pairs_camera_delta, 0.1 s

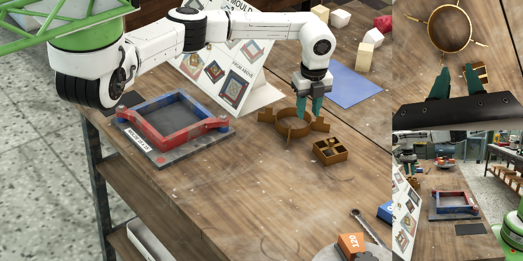R 301 -51 1724, 0 77 63, 97 -15 19, 33. Base. Camera 1164, -1 -77 -63

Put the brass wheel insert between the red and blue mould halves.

position x=+0 y=+0 z=+5 rotation rx=-0.1 ry=-7.8 rz=-6.3 | base forward=+0 left=+0 turn_left=+0.0
